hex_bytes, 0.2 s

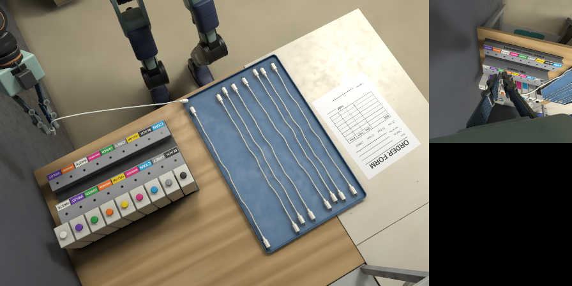R -417 923 301, 19 83 -53, 62 32 72, 12. Base. Camera 1160, 0 96 26, 100 0 0

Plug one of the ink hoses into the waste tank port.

8EB66B84B7D68379DBFFF800800800
